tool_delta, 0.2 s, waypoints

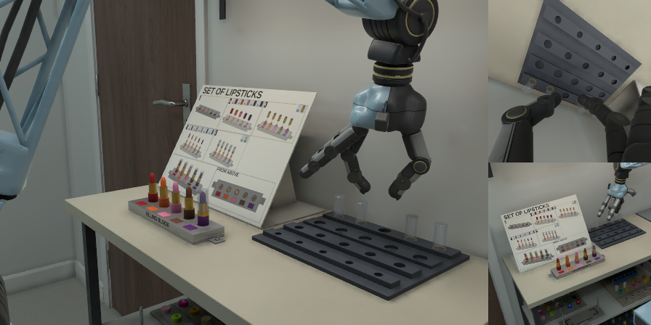R 233 204 788, 1 98 18, -91 -7 42, 29, tips 0 -27 176, 30 124 157, 0 25 178, -30 125 157. Camera 327, 0 21 98, 100 0 0

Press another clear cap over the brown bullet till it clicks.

R491440506501499502500t500500500i500499500m500500500r500500500
